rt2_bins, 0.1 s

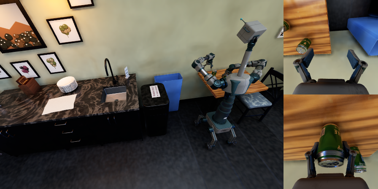R 464 -237 75, 33 -5 -94, 14 99 -1, 66. L 515 66 240, 14 -5 -99, 17 98 -2, 96. Base. Camera -1019 1181 1330, 74 -4 -67, -14 -99 -9

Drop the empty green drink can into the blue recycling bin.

0 127 126 142 128 128 123 96 132 115 123 127 125 123 0 128 128 128
